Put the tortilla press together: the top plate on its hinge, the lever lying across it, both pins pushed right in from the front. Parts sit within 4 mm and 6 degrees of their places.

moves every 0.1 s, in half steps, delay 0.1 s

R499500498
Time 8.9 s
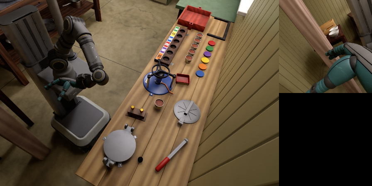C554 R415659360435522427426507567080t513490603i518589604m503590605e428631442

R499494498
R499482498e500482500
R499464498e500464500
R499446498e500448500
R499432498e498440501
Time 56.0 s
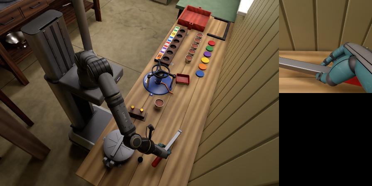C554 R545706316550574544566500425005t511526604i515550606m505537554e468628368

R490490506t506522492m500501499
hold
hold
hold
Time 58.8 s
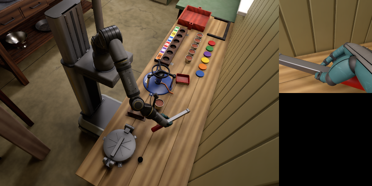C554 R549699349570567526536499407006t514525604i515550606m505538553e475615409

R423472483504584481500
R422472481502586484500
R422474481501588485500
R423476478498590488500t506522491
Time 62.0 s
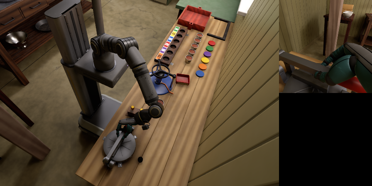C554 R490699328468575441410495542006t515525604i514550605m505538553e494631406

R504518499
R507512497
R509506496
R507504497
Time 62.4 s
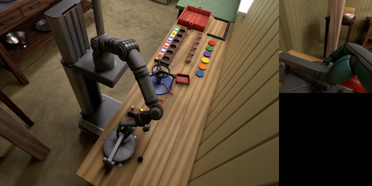C554 R490703327467574442409492541006t514525604i515550605m505538553e495634405

R504504499
R498504501
R493504505
hold
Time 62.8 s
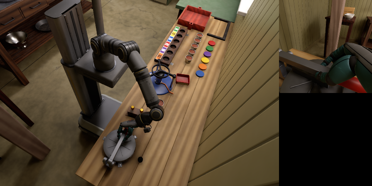C554 R491704327467574442409492541006t514525604i515550605m505538553e496635405

R495500504
hold
hold
hold
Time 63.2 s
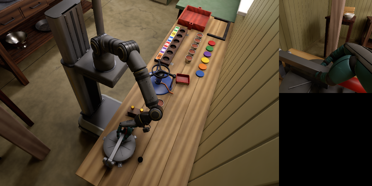C554 R490705327468574441409492541006t514525604i515550605m505538553e496635405

R500488500503506492500
R499480498507510484500
R501478497509512479500
R501484497508512482500
R500494500506508487500
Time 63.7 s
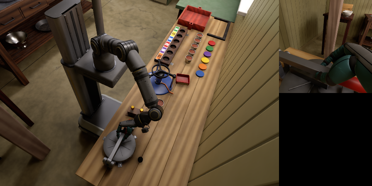C554 R490703327470578445410496544006t513525604i515550605m505538553e494634404

R496502501
R491506504
R489506504
R491504505t504522492
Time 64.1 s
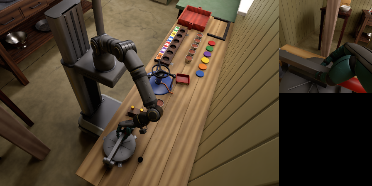C554 R490703327472580447412500547006t513525604i515550605m505538553e492633403

R495502504
R503504501
R507504497
R507504497
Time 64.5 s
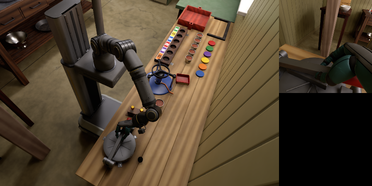C554 R489704328472581448412500547006t513525604i515550605m505538553e492633403

hold
hold
hold
R501504502499500496500
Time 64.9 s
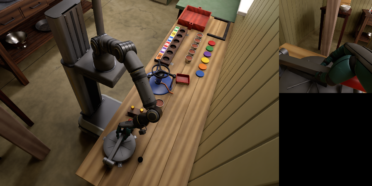C554 R489705327472581448412500547006t513525604i515549605m505538553e492634403

R501510502498502494500
R501516502497502493500
R501518502495502491500
R501514502
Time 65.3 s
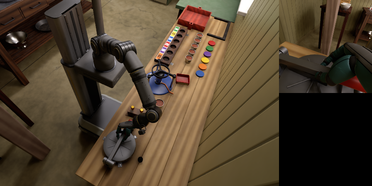C554 R490707327474581447412503548006t513525604i515549605m505538553e492634402

hold
hold
hold
R498502501t504517495i502483493
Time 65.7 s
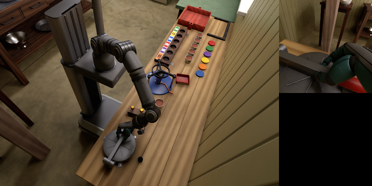C554 R490708328476580445412506548006t514525604i515549605m505538553e492634403

Rt501506498i500494498
Rt499500500i499501500
Rt499499500i498502500
R500500500t499499500i499502500
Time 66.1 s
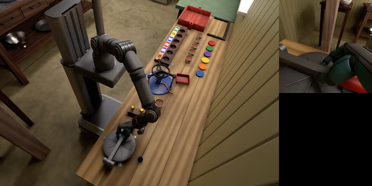C554 R489708328476580445412506548008t514523605i516550605m505538553e492634403

Rt500499500i499502500
Rt500496500i499506500m500499501
Rt499493500i499509500m500499504
Rt499496500i499508500m500500505
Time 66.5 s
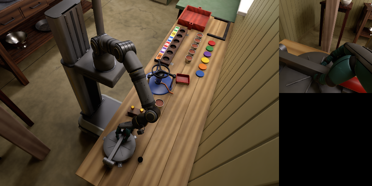C554 R489708328476580446412506548014t514520605i514555605m505538553e492634403

Ri499505500m500500505
Ri499502500m500500505
Rm500499504
R500496500m500499503
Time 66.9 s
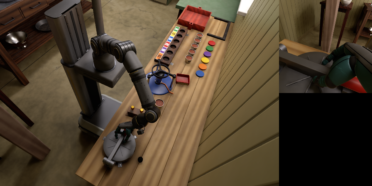C554 R489708328476580446412506548020t513517605i513561605m505537560e492634403

R502482506
R504466509503496501500m500500501
R503454514508488505500
R501448515514476509500
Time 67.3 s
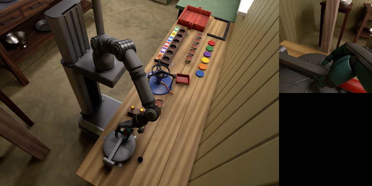C554 R490706328476581446412505547019t513517605i513561605m505536562e492632403

R497452510522458517500
R493458505529442525500
R492464497533432530500
R495468491534426534500
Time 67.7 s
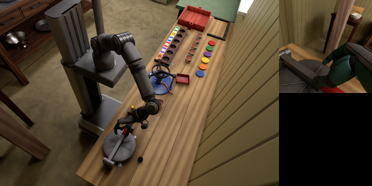C554 R490699330480585451404493526019t513517605i513561605m505536562e490626407

R501474487531422535500
R509480484527420537500
R520488479523418536500e496474527
R530494478520418535500e499478526
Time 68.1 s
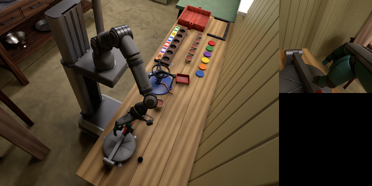C554 R490695328483589458405474483019t513517605i513561605m505536562e488620411

R541500478517416534500
R550502479513414534500
R559504481511414534500
R565504486507412534500
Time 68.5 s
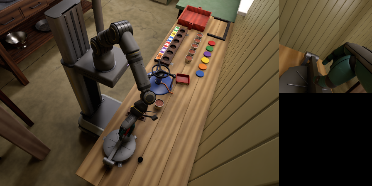C554 R497695324485590458433460437019t513517605i513561605m505536562e487616416

R573504494507412534500
R575504501504414533500
R578504513503414535500
R577506522501414536500
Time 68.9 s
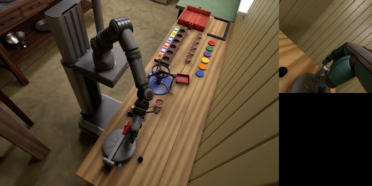C554 R507695323489589456471454416019t513517605i513561605m505536562e487614418

R575506533500414539500
R572506541499416541500
R564506548498418544500
R556506556496422546500
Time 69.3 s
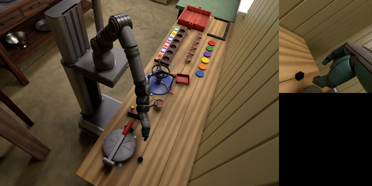C554 R520696329491586450526454415019t513517605i513561605m505536562e486612421

R547506561495424549500
R538506567494426552500
R529506570491426555500
R520506574490428557500
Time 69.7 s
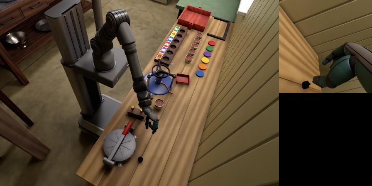C554 R526697337490583445563463432019t513517605i513561605m505536562e484609423

R509506574490432557500
R502506572488436558500
R497506563488442552500
R495506553489450545500
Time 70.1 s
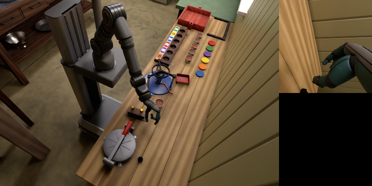C554 R528698348487576436591484463019t513517605i513561605m505536562e480606428

R496504534493466531500
R498504518
hold
hold
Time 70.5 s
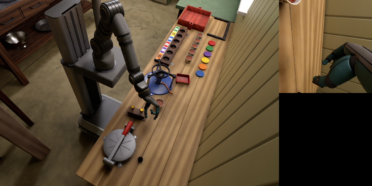C554 R527698354487571430598499481019t513517605i513561605m505536562e477604431

R500500500
hold
B499500500
B492503500
B479509500
B464516499
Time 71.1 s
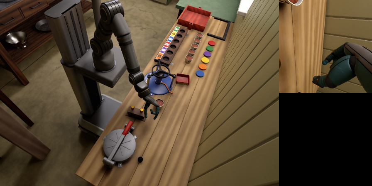C554 R527699354487571431598500481019t513517605i513561605m505536562e477604431

B453521499
B448523499
B450522499
B459518499
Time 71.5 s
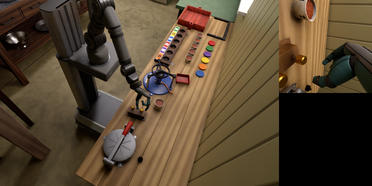C554 R514698369487571431598499481019t513517605i513561605m505536562e465604446

B472512500
B487505500
hold
hold
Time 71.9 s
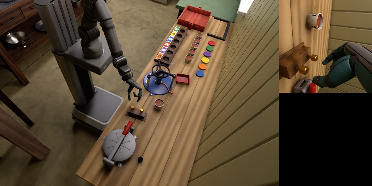C554 R505698380487571430598499480019t513517605i513561605m505536562e456604456

hold
hold
hold
hold
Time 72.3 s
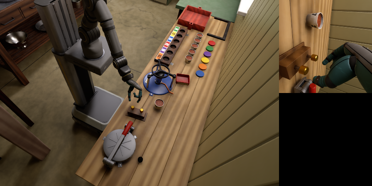C554 R505698379487571431598499480019t513517605i513561605m505536562e456604456

R500512494t500498500i500502500
R496524491
R494540483
R492550479
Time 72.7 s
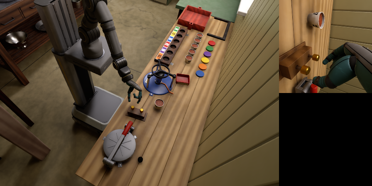C554 R505701378486571431598500480022t513515605i513563605m505536562e457605454

R494552479500498500500
R495546482
R498530488
hold
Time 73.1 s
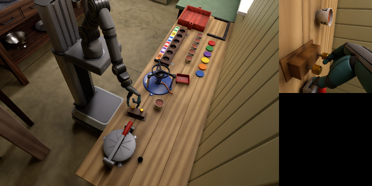C554 R504708375487571431598500481022t513515605i513563605m505536562e461609448

R499506496
hold
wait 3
Rt500504500i500497500
Rt500506500i500495500
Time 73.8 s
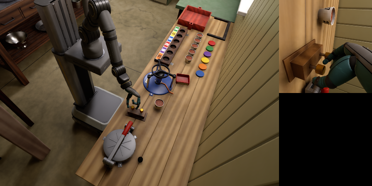C554 R504709375487571430598500481022t513515605i513563605m505536562e461609448

Rt500506500i500495500
Rt500506500i500495500
Rt500505500i500495500
Rt500505500i500495500
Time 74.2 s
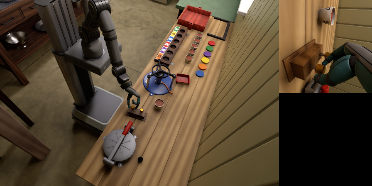C554 R504709375487571430598500481012t513522605i513557606m505536562e461609448

Rt500505500i500494500
Rt500505500i500494500
Rt500507498i501493498
Rt501515495i502486495m500500498
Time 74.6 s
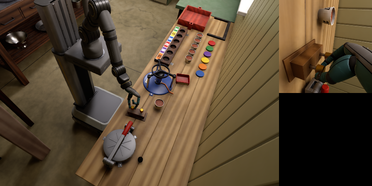C554 R504709375487571430598499481007t513525605i513554606m505536562e461609448

R502498499t502521491i503480491m500500497
R502480499t502520492
R500460500t502521492i504479492m500500497
R500434500
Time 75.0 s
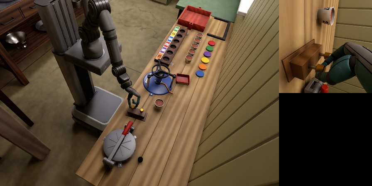C554 R504708375487571430598500481005t513527604i513553605m505537559e461609448

R497420499502502499500m500500497
R490422497507510491500
R483434496514522482500
R474458493523534470500t506520493i498479491m500500498
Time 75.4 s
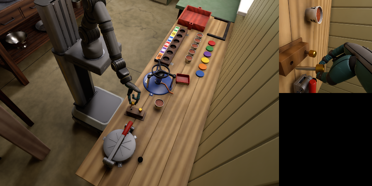C554 R503697375487572432598498479004t511527604i519552606m505537556e455604454

R466480490530544461500
R461494487533550453500
R458502486534554448500t505522492i503480492m500501498
R460504485533556447500
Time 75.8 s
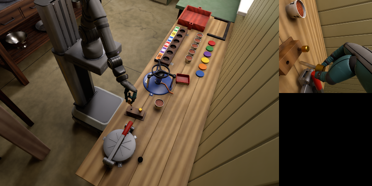C554 R498694374489584447588483456005t515526605i513552605m505537555e450602456

R460508485533556447500
R459510483531556447500t500521492
R461514483530556445500
R461516481530556444500
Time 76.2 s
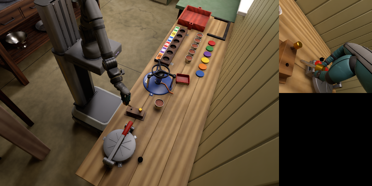C554 R492695372501593463564471429006t516527605i513552605m505538553e447602454

R460518479530558444500
R459522477527558442500
R458524475527556442500
R458530475525556443500t499521492
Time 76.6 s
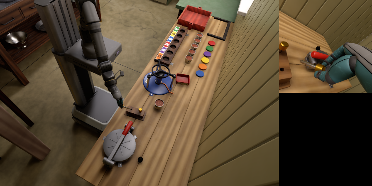C554 R487698369521594475529469410006t516527605i513552606m505538553e445603451

R456532474525556443500
R456536474523556442500
R455536472523556442500
R454538470521554443500
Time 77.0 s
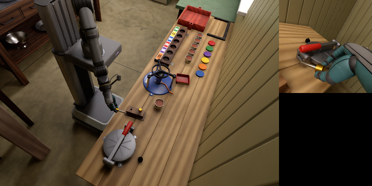C554 R480703366542588477492478403006t515527605i513553606m505538553e443605445

R457538472519552443500
R468538472516546451500
R483536472511536462500
R503534475508524476500
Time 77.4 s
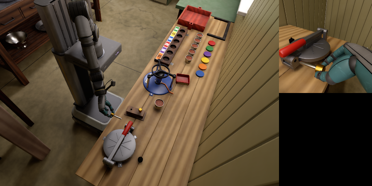C554 R475709361559575471462494408005t514527605i513553606m505538553e440609438

R519532478
R528528483t499521492i504479491
R528524485
R521516492
